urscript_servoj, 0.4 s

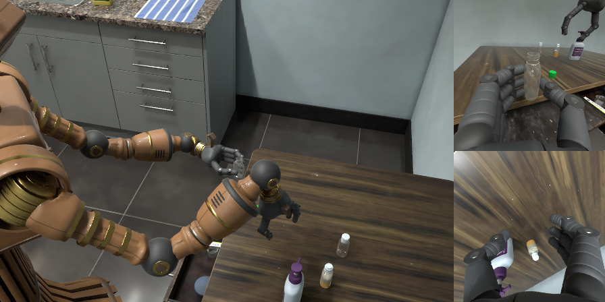R joints 41 24 83 21 -111 -18, 660 -413 896, 24 -2 -97, 94 25 22, 67, tips 0 -43 145, 23 42 147, 0 42 147, -23 42 147. L joints 36 -9 41 90 -60 -14, 724 -76 808, 40 -92 0, -92 -40 0, 19, tips 0 23 144, 23 -14 147, 0 -14 146, -23 -12 146. Torso joints 665. Camera 130 -1068 1931, 36 65 -67, 87 -50 -1
servoj([0.7183, 0.4137, 1.4558, 0.3742, -1.9433, -0.3122]) # right
rq_move(119) # right
set_thumb([0.000, -0.043, 0.145]) # right
set_index([0.023, 0.042, 0.147]) # right
set_middle([0.000, 0.042, 0.147]) # right
set_ring([-0.023, 0.042, 0.147]) # right
servoj([0.6357, -0.1573, 0.7158, 1.5644, -1.0475, -0.2466]) # left
rq_move(216) # left
set_thumb([0.000, 0.023, 0.144]) # left
set_index([0.023, -0.014, 0.147]) # left
set_middle([0.000, -0.014, 0.146]) # left
set_ring([-0.023, -0.012, 0.146]) # left
set_torso([0.665])

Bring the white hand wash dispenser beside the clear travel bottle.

servoj([0.7216, 0.5178, 1.4931, 0.4376, -1.9420, 0.1992]) # right
set_thumb([0.000, -0.044, 0.144]) # right
set_middle([0.000, 0.042, 0.146]) # right
servoj([0.6337, -0.1571, 0.7189, 1.5634, -1.0473, -0.2451]) # left
rq_move(246) # left
set_thumb([0.000, -0.005, 0.131]) # left
set_index([0.023, 0.002, 0.139]) # left
set_middle([0.000, 0.005, 0.138]) # left
set_ring([-0.023, 0.005, 0.139]) # left
